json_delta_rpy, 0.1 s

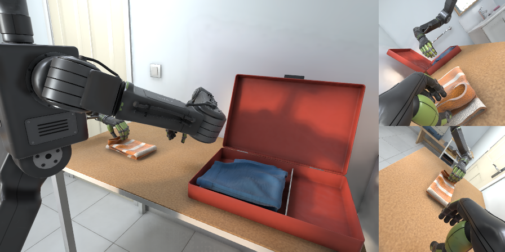R 507 -92 133, 0 0 -100, -11 99 0, 48, tips 15 16 124, 21 78 125, 4 79 125, -13 79 122, -27 81 110. L 464 268 42, 6 -49 -87, -11 86 -50, 28, tips 15 -25 125, 21 -68 125, 4 -68 125, -12 -67 122, -27 -69 110. Base. Camera -167 -682 501, 75 58 -33, 62 -78 4

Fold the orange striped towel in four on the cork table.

{"left": {"position": {"x": 0.3, "y": -0.8, "z": 0.6}, "grip": 0.37, "thumb": {"thumb_x": -0.1, "thumb_y": 1.0, "thumb_z": 0.0}, "index": {"index_x": 0.0, "index_y": -1.2, "index_z": 0.3}, "middle": {"middle_x": 0.0, "middle_y": -1.2, "middle_z": 0.3}, "ring": {"ring_x": 0.0, "ring_y": -1.4, "ring_z": 0.1}, "little": {"little_x": 0.1, "little_y": -1.8, "little_z": 0.0}}}
